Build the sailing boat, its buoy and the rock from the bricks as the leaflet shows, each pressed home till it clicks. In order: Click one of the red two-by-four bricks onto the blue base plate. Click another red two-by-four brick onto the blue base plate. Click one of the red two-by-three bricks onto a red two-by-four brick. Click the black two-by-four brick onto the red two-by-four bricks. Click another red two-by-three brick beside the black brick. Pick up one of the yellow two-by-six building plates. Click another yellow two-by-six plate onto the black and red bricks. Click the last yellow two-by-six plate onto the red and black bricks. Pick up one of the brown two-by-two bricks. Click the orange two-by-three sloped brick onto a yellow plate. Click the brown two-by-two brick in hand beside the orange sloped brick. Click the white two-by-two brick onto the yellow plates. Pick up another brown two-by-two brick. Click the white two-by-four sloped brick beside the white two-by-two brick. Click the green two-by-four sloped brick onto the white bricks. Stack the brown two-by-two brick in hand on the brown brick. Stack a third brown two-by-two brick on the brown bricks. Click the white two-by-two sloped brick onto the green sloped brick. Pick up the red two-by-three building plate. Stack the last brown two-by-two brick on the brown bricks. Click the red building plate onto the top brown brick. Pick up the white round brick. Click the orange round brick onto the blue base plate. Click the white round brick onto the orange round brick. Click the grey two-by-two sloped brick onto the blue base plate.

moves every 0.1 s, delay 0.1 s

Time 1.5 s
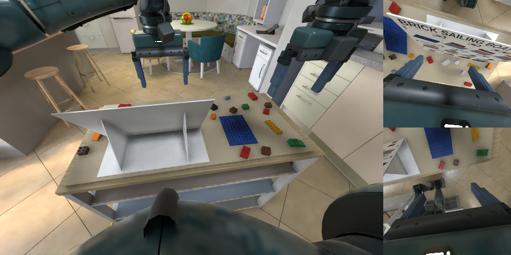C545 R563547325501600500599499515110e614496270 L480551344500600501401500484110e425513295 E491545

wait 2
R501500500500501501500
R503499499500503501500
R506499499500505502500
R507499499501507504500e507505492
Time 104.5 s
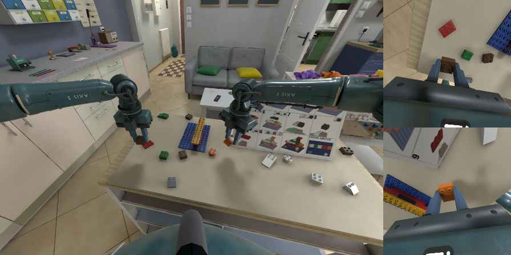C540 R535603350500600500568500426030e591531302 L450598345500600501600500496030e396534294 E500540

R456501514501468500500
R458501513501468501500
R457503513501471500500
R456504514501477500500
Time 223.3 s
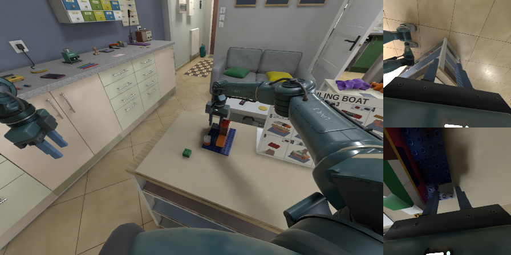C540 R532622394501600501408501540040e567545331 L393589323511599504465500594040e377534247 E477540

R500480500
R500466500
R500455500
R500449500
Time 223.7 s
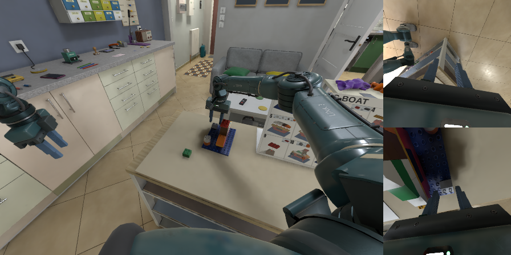C540 R532614394501600501408500540040e568540331 L393589323511599504465500594040e377534247 E477540

R500448499499499500500
R500448499
R500448500
R500451500500500500500
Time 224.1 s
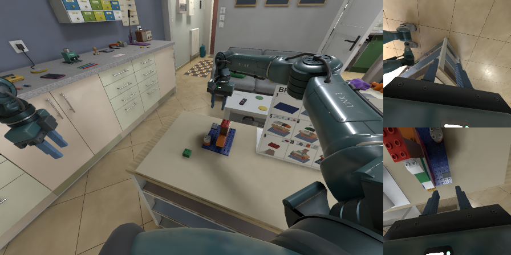C540 R532588394501600500408501539040e569528329 L393589323511599504465500594040e377534247 E477540

R500455500
R499467500
R499480500
R500491500
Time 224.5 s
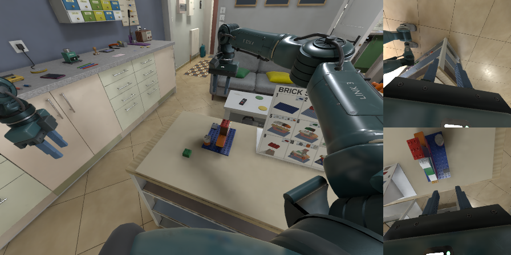C540 R532572394501600500408500539040e568523328 L393589323511599504465500594040e377534247 E477540

hold
hold
hold
hold
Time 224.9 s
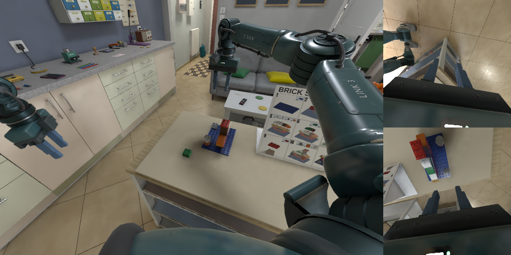C540 R532569394501600500408501539040e567522328 L393589323511599504465500594040e377534247 E477540

hold
hold
hold
hold
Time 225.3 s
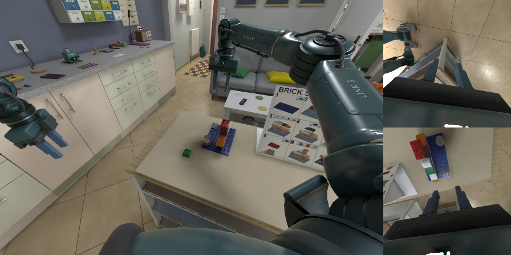C540 R532569394501600500408501540040e567522328 L393589323511599504465500594040e377534247 E477540

hold
hold
hold
hold
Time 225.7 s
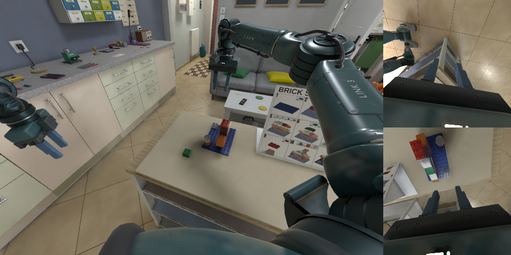C540 R532569394501600500408501540040e567522328 L393589323511599504465500594040e377534247 E477540

done
